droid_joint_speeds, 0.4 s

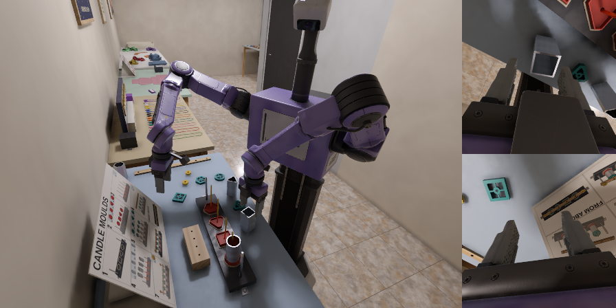R joints 134 54 35 113 80 79 -102, 474 -289 160, 6 -6 -100, 81 59 1, 63. L joints 133 3 50 125 -49 -48 100, 310 7 118, 0 0 -100, -10 -100 0, 62. Torso joints 767. Base. Camera 826 343 718, -65 -55 -52, -66 75 3

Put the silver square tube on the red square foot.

[0.20, 0.40, -0.32, -0.36, -0.05, 0.14, -0.48, 0.33, 0.00, -0.01, 0.02, -0.01, 0.00, -0.01, 0.00, 0.31, -0.002, 0.000, 0.000, 0.000]
